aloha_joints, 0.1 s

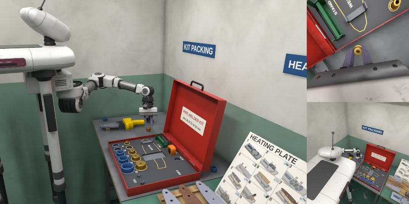R joints -53 98 93 113 72 76 59, 671 -77 83, -10 -23 -97, -89 45 -1, 24. Torso joints 586. Base. Camera -6 -1250 676, 49 82 -30, 86 -51 1
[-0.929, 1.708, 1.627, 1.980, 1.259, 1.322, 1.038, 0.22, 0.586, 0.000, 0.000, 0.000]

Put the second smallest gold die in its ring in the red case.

[-0.985, 1.720, 1.616, 2.156, 1.264, 1.293, 0.947, 0.00, 0.586, 0.000, 0.000, 0.000]
